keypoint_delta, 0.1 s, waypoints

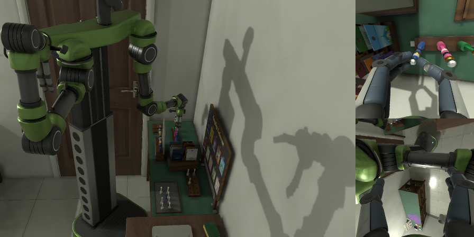R -393 463 908, 1 90 43, 8 42 -90, 126, tips 0 -75 146, 12 74 147, -12 74 147. L 124 1279 1779, -1 97 -25, 4 25 97, 9, tips 0 13 143, 12 -13 145, -12 -14 145. Base. Camera 2165, 5 56 82, 100 -9 0

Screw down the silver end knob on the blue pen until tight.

R501500501499500499499499499 L473500489517502519575498524t500506503i500496502m500496501 B500500500
